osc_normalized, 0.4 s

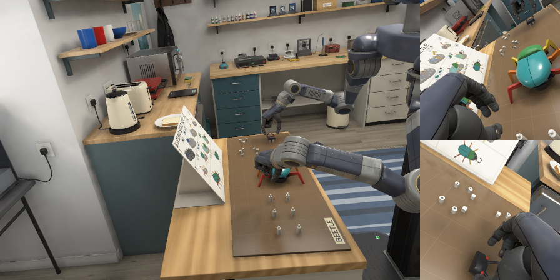R 454 -309 882, 0 15 -99, 100 0 0, 30, tips 15 15 124, 15 78 126, 6 44 74, -10 40 66, -21 39 60. L 530 177 941, 9 -24 -97, -33 91 -26, 16, tips 15 -31 124, 23 -62 125, 6 -62 125, -10 -40 66, -21 -39 60. Base. Camera 643 1006 1480, 8 -90 -42, -99 -4 -12

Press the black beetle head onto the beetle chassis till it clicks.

[0.001, -0.001, -0.121, 0.011, -0.009, 0.001, 0.35, 0.000, 0.000, 0.000, 0.000, 0.000, 0.000, 0.000, 0.000, 0.000, 0.000, 0.000, 0.000, 0.000, 0.000, 0.000, 0.000, 0.000, 0.000, 0.000, 0.000, 0.000, 0.65, 0.000, 0.000, 0.000, 0.000, 0.000, 0.000, 0.000, 0.000, 0.000, 0.000, 0.000, 0.000, 0.000, 0.000, 0.000, 0.000, 0.000, 0.000]
